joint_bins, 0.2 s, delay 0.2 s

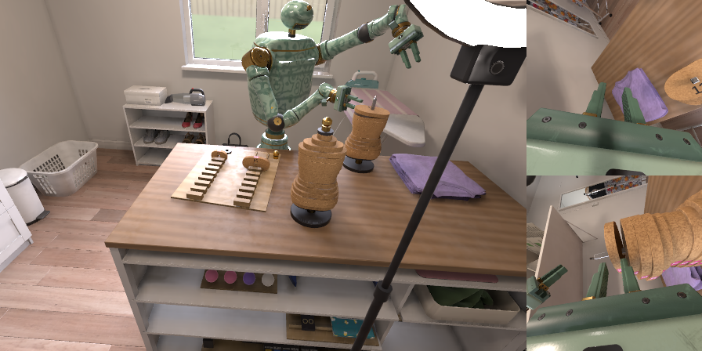R joints 39 4 -59 113 -20 -98 -3, 537 -15 1083, 100 -10 -1, -1 0 -100, 23. L joints 124 8 -97 52 115 -73 148, 697 19 1285, 66 -27 -70, -71 7 -70, 29. Torso joints 331. Base. Camera 1149 -1145 1443, -62 57 -53, 66 75 5

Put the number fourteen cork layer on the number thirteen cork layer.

112 134 154 150 153 124 122 58 128 129 128 129 128 128 128 67 128 128 128 128
